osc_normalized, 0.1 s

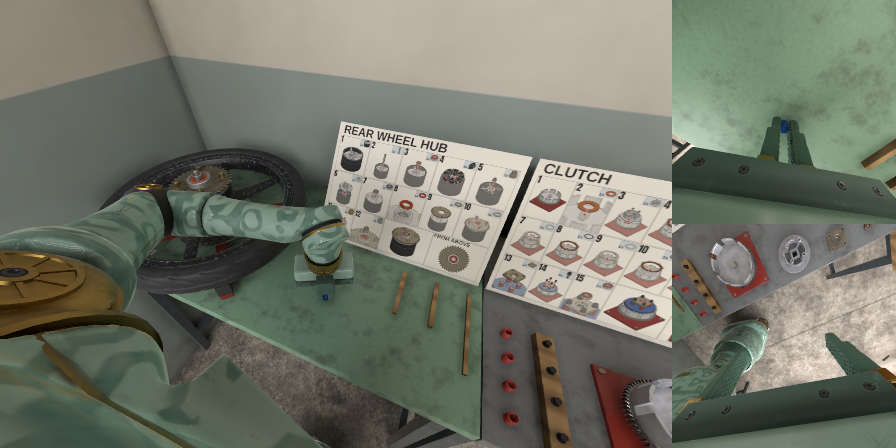R 313 -477 341, 1 1 -100, 1 -100 -1, 110. L 373 230 21, -1 0 -100, 63 -78 -1, 11. Base. Head 35 45. Camera 151 47 530, 58 41 -71, 57 -82 0

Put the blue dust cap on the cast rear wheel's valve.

[0.000, 0.000, 0.000, 0.000, 0.000, 0.000, -1.00, -0.026, 0.049, 0.075, 0.000, -0.002, 0.055, 0.88, 0.000, 0.000, 0.000, 0.000, 0.000]
